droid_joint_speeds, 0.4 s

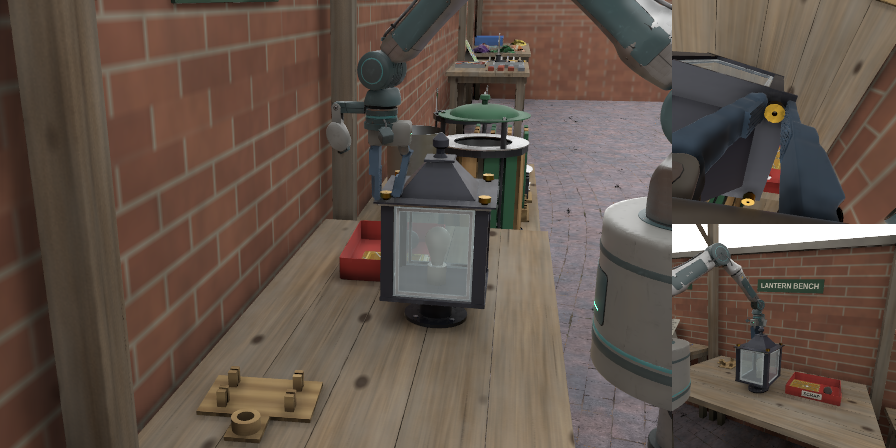R joints 14 41 94 0 44 68, 605 -140 304, 0 0 -100, 99 13 0, 22. Torso joints 327. Base. Camera 169 1272 684, 34 -90 -29, -94 -35 -1

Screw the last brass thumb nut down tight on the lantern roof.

[0.04, -0.01, 0.02, 0.01, -0.02, 2.13, 0.79, 0.000, 0.000, 0.000, 0.000]
